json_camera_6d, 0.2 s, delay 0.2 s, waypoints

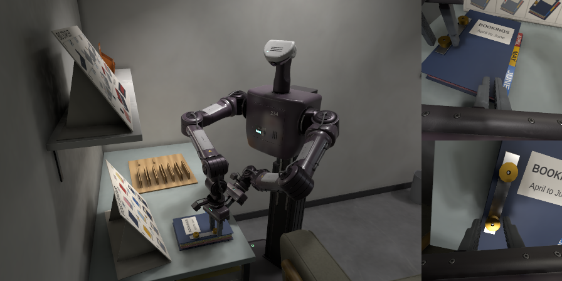R 20 353 1146, 1 92 40, -59 -32 74, 36. L 43 305 1269, -67 73 -14, -52 -34 78, 7. Base. Camera 834, 0 -92 -40
{"right": {"position": [0.020, 0.353, 1.146], "rotation": [-0.809, 0.240, -0.537, -0.588, -0.321, 0.742], "gripper": 0.036}, "left": {"position": [0.043, 0.305, 1.269], "rotation": [-0.523, -0.597, -0.608, -0.525, -0.337, 0.782], "gripper": 0.007}, "base": [0.000, 0.000, 0.000]}

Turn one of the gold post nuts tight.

{"right": {"position": [0.015, 0.339, 1.140], "rotation": [-0.353, 0.373, -0.858, -0.936, -0.136, 0.325], "gripper": 0.036}, "left": {"position": [0.044, 0.309, 1.270], "rotation": [-0.531, -0.593, -0.605, -0.522, -0.333, 0.785], "gripper": 0.009}, "base": [0.000, 0.000, 0.000]}
